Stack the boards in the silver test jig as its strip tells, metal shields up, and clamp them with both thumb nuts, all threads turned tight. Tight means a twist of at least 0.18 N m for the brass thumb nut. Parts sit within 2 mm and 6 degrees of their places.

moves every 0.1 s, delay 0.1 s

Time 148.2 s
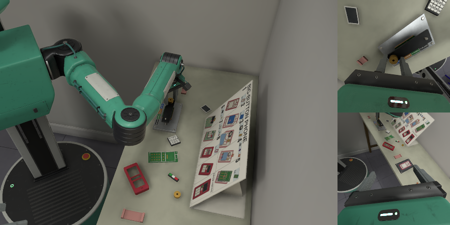C549 R405707345564560547575462446110e299731342 L507768500500600500421500438036e473702415

L499500501500446501500
L499500500500447501500
L500499500500446500500
L500498500501446500500
L499499501501446500500
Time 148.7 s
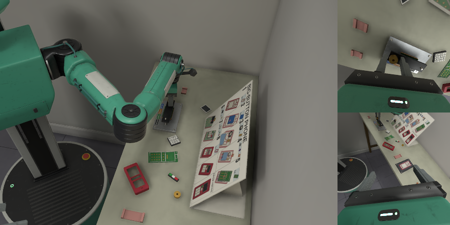C549 R405707345564560547575462446110e299731342 L507768500500600499511499401036e473699416

L499499501500447500500
L499499501500446500500
L499499501501446500500
L499499500501446501500
L499499500500447501500
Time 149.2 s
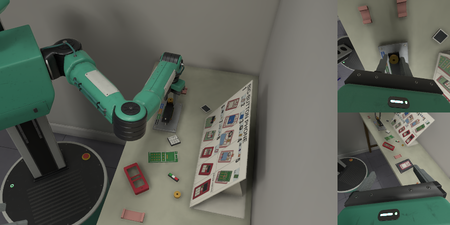C549 R405707345564560547575462446110e299731342 L507768500500600500590500456036e473697416

L500499501500447500500
L499499501500446500500
L499499501500446500500
L499499501501446500500
L499499500501446501500
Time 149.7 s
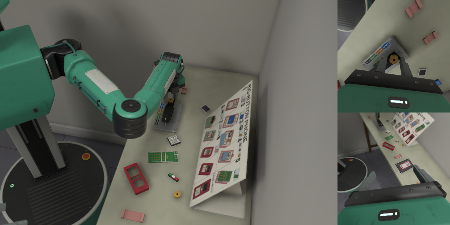C549 R405707345564560547575462446110e299731342 L507768500500600499585500553036e474695416

L499499500500448501500
L499499501500458500500
L499500501500470500500
L500499500500484500500
L500499500
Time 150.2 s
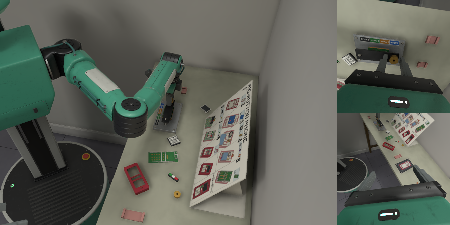C549 R405707345564560547575462446110e299731342 L507768500499600500525500597036e474694416

L499499500500499500500
hold
L499499501
L499499501500503499480
L499499501499514499500
L499499501499527500500
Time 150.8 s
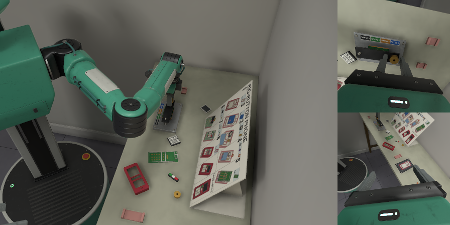C549 R405707345564560547575462446110e299731342 L507768500500600500524500597030e474694416

L499499500500540500500
L499499500500549500500
L499499500499552500500
L499499499499553500500e498500498
L499499499499554500500
